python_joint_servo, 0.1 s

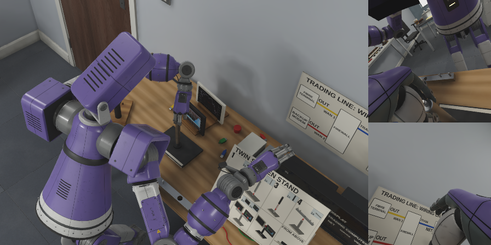R joints -23 37 69 130 41 -28 35, 354 -555 1147, 79 -22 -57, 47 -40 79, 96, tips 15 -12 123, 21 106 124, 4 106 125, -12 107 122. L joints 106 0 -87 60 119 -92 -95, 434 -104 981, 0 -1 -100, 91 41 0, 15, tips 15 -32 124, 23 -64 126, 6 -61 125, -10 -42 57. Torso joints 457. Base. Camera -532 -695 2320, 55 32 -77, 54 -84 3
right.servo_j([-0.400, 0.641, 1.198, 2.264, 0.715, -0.497, 0.613])
right.gripper.move(0.096)
right.move_thumb(0.015, -0.012, 0.123)
right.move_index(0.021, 0.106, 0.124)
right.move_middle(0.004, 0.106, 0.125)
right.move_ring(-0.012, 0.107, 0.122)
left.servo_j([1.843, -0.002, -1.520, 1.049, 2.079, -1.605, -1.663])
left.gripper.move(0.015)
left.move_thumb(0.015, -0.032, 0.124)
left.move_index(0.023, -0.064, 0.126)
left.move_middle(0.006, -0.061, 0.125)
left.move_ring(-0.010, -0.042, 0.057)
torso.move(0.457)
base.move(0.000, 0.000, 0.000)

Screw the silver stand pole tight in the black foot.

right.servo_j([-0.401, 0.638, 1.195, 2.264, 0.714, -0.494, 0.611])
right.move_ring(-0.013, 0.107, 0.122)
left.servo_j([1.870, -0.177, -1.571, 0.823, 2.040, -1.852, -2.075])
left.gripper.move(0.001)
left.move_thumb(0.014, -0.039, 0.122)
left.move_index(0.022, -0.057, 0.124)
left.move_middle(0.006, -0.059, 0.124)
torso.move(0.458)
